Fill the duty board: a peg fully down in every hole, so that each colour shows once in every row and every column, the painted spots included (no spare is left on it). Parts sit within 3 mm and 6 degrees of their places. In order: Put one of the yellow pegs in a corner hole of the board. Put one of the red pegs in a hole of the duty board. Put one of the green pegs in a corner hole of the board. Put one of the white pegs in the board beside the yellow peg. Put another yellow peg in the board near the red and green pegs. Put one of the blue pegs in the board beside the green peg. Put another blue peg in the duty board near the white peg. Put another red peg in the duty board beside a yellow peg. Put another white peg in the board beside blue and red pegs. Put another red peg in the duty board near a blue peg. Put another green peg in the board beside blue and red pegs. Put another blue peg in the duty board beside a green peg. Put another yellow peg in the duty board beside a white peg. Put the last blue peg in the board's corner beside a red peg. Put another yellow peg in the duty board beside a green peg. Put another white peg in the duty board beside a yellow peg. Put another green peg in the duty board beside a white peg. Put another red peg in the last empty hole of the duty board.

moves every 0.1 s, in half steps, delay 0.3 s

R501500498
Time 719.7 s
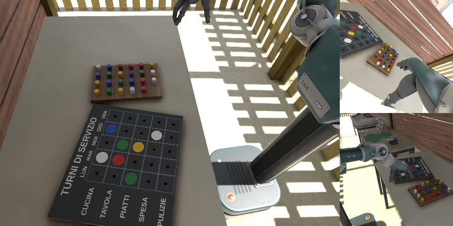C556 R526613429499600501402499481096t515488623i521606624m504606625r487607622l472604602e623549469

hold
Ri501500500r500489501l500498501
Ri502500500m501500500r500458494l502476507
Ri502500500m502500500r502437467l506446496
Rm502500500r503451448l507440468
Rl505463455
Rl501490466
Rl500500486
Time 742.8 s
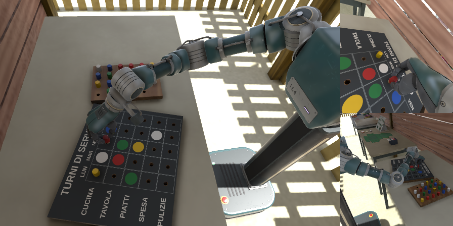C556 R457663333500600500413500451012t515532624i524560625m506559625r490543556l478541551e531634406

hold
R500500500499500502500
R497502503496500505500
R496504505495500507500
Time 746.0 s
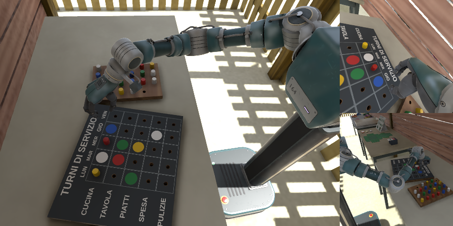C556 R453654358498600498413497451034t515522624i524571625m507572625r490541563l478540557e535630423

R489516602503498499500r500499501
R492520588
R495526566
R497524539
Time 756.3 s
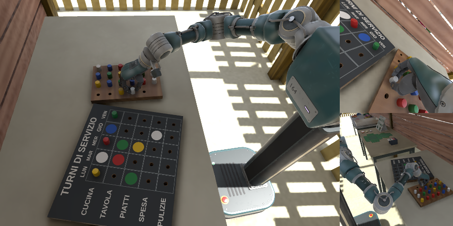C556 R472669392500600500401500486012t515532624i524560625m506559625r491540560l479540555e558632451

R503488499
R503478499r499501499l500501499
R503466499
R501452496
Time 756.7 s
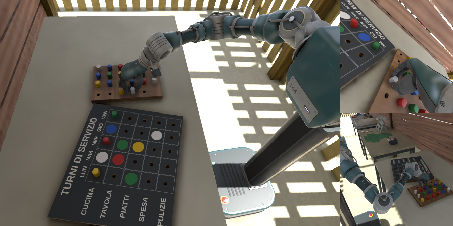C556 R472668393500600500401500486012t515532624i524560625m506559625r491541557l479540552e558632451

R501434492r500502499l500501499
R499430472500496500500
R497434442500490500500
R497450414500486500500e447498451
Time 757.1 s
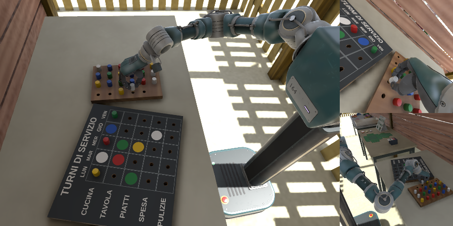C556 R472660392500600500401500486012t515532624i524560625m506559625r490542556l478541551e556629451

R496466397502484501500
R497480390502482501500
R497490389500482500500
R497496389500482500500
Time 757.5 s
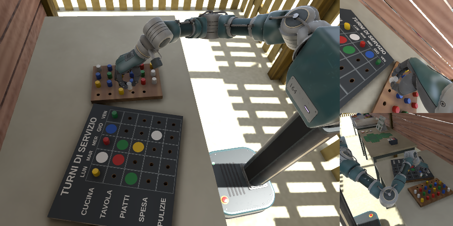C556 R471649374500600500403500476012t515532624i524560625m506559625r490543556l478542551e546629442

R497500389499484502500
R495498388499484502500
R497500389500482500500
R497500389500482500500
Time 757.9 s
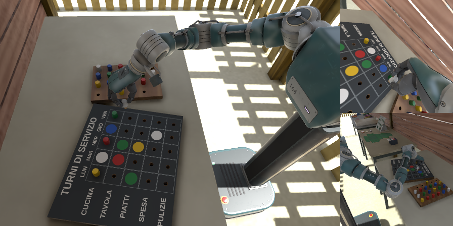C556 R470648355500600500406500466012t515532624i524560625m506559625r490543556l478542551e537631426

R497504389499482502500e472492422
R497508389499482502500
R495510388499482502500
R496520392500484500500
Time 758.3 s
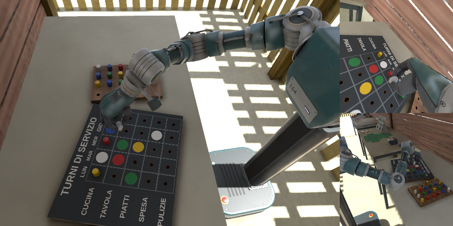C556 R468649329500600500412500453012t515532624i524560625m506559625r490543556l478542551e530631410

R498530406500486500500
R498540427497490501500
R500548451497492501500
R501548473
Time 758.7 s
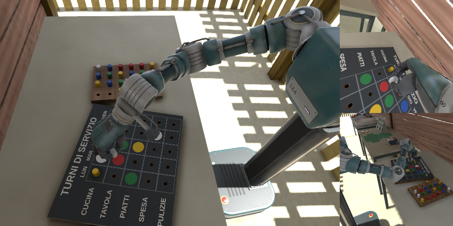C556 R467653311501600501417501444012t515532624i524560625m506559625r490543556l478542551e527629393

R501534490
R503518497
hold
R503502499
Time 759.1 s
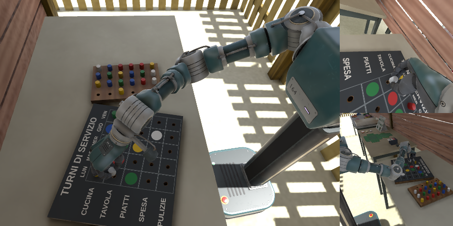C556 R467662304500600500419500441012t515532624i524560625m506559625r490543556l478542551e529632387

hold
hold
hold
hold
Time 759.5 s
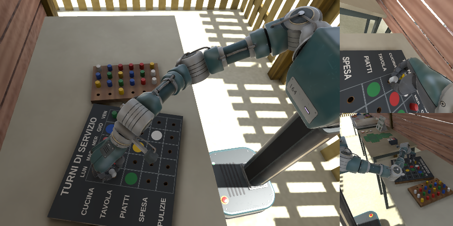C556 R467663304500600500419500441012t515532624i524560625m506559625r490543556l478542551e529633388

hold
R502500501
R499504502
R499508502
R500510500t500513496
R503510499
R503510499
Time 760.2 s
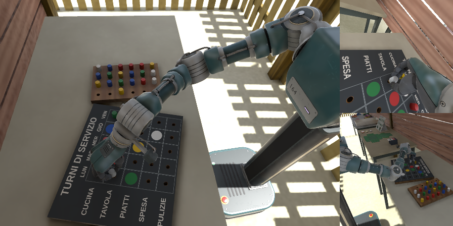C556 R466664305500600500419500441012t515532624i524560625m506559625r490543556l478542551e529633388

R503512499
R503512499
R503512499
R503510499
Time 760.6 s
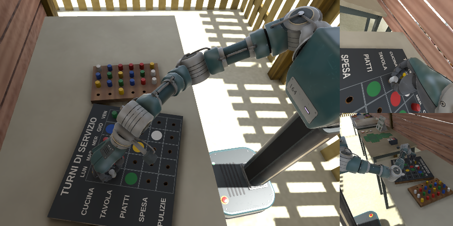C556 R466667305500600500419500441012t514532624i524560625m506559625r490543556l478542551e530634388

R503508499
hold
hold
hold
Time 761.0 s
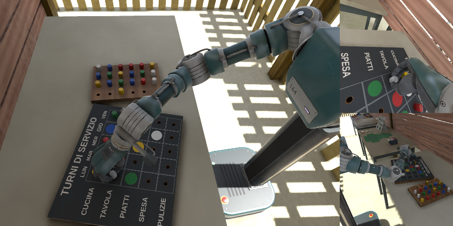C556 R466669305500600500419500442012t514532624i524560625m506559625r490543556l478542551e530635388

Rt500508498i499496499m500496499
R503500499t500501500i500499500m500499500
Rt500499500i500501500m500501500
Rt500499500i500501500m500501500
R503496499t500499500i500502500m500502500
R503486499t500498500i500503500m500503500
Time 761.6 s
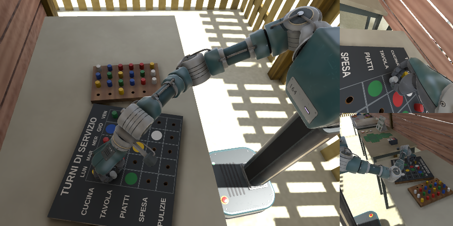C556 R466669304500600500419500441015t514530624i524561626m506560625r490543556l478542551e530635388

R502466501t500492500i500509500m500510500r500498502l500499502
R502446507i500509500r500499504l500499503
R500440530500504500500t501495500r500497504l501498506e485476524
R498444554500506500500r500499506l500499504
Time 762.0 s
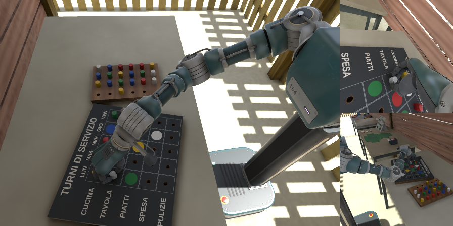C556 R466666305500600500419500441022t514527624i524565626m506565625r490543556l478542551e530634388

R494462587500510500500m500501500r500500504l500500503
R494478606500512500500r500500504l500500502
R494492617502514501500
R494496617500512500500r500500502
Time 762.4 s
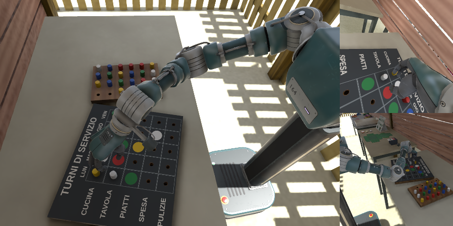C556 R465655318500600499416499446034t515522624i524571626m506571625r490541563l478540557e528631396

R494500617501512498500l500500501
R493500616501514498500
R493500616503514499500e528490582
R493500616500514500500l501499501
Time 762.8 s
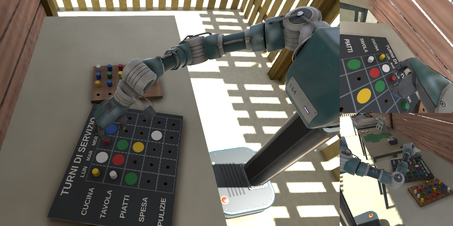C556 R464654339500600499412499453034t515522624i524571626m506572625r490540565l478540558e532632415

R492502618500514500500
R494508617500512500500
R494512612502512501500
R494516606502512501500
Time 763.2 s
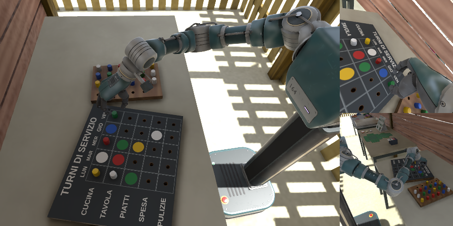C556 R462655366500600499407500463034t515522624i524571626m506572625r490541566l479539560e539631431

R496520588501510498500
R497524567501508498500
R499524540500506500500
R499518521
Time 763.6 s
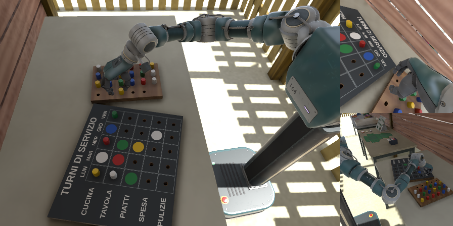C556 R461658387500600500405500470034t515522624i524571626m506572625r490541566l479539560e547629443

R502510507
hold
hold
hold
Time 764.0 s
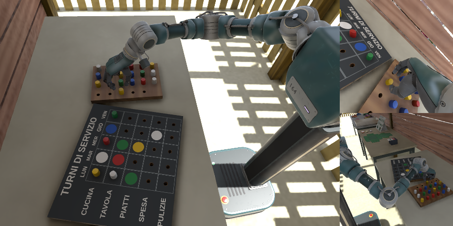C556 R460662391500600500404500472034t515522624i524571626m506572625r490541566l479539560e550629446

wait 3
R504512499t500505500i500494500m500494500
R504526499t500510500i500488500m500488500
R504534499t500511501i499494500
R503530497t500503500i499494499
R503520499t500503500i500497500
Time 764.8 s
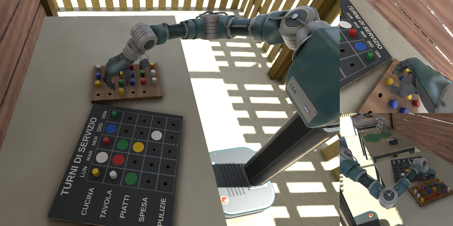C556 R461663391500600500404500472028t515525624i524568626m506568626r490541566l479539560e551630446

R503512499t500503498i500497499m500498499
Rt501510497i499496499m500496498r500500498l500501498
Rt502515496i499494498m500493497r500500497l501500497
R503500499t502515496i499493498l501500497
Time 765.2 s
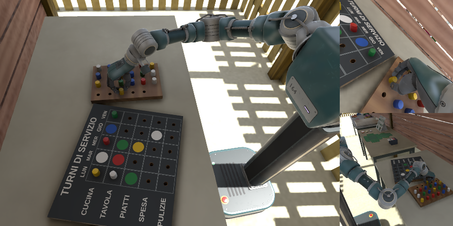C556 R461669391500600500404500472015t515531625i524561626m506560626r490541566l479539560e551632445

Rt501514496r500500497l501500498
Rm499493497r500500497l500500498
Rt500509497i499494498m499495498l500500498
Rr500500497l500500498
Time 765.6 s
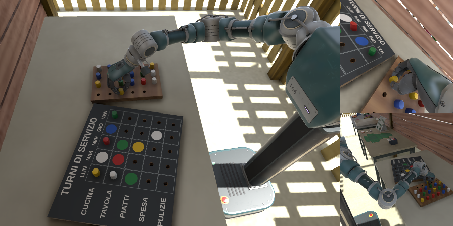C556 R461669391500600500404500472012t516533624i524561625m507560625r490540563l479539557e551632445

Rm500495498l500501498
Rr500501497l500501498
R503496499
R503488499
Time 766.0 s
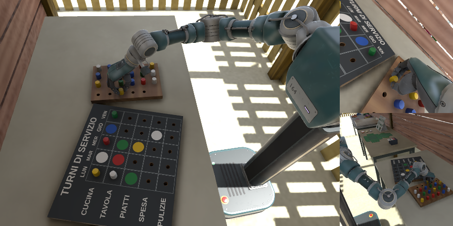C556 R461669391500600500404500472012t515533624i524560625m506559625r491540559l479540554e551632445

R501478498t502509497r499501499l500501499
R501466498
R503452497
R505436493i498494498r500501499l500501499
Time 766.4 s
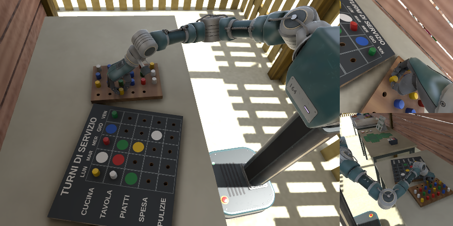C556 R461668391500600500404500472012t515533624i524560625m506559625r491541557l479540552e551631445

R508428473500496500500
R514436443500492500500
R519450424500490500500e468490472
R521466425502492501500
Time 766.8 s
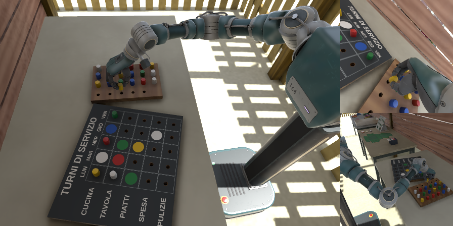C556 R461656389500600500404500471012t516533624i524561625m506559625r490542556l478542551e549628445

R520480433502492501500
R519496435500492500500
R521506425498490499500
R525512407500488500500
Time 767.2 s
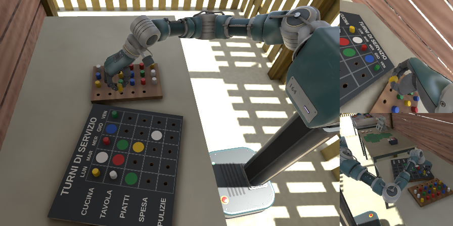C556 R464649376499600500406499466012t516533624i524561625m506559625r490543556l478542551e543627439

R527520399500486500500
R525530405500488500500
R519542428500492500500
R515550452500494500500t500510498m500497499
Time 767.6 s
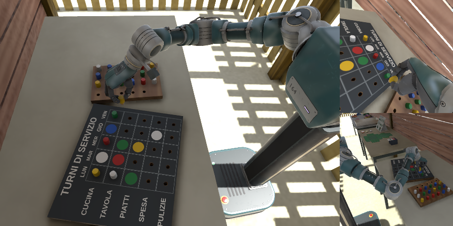C556 R469651357500600500409500458012t516532624i524561625m506559625r490543556l478542551e538631430

R509546474
R506534489
R503518497
R502506501
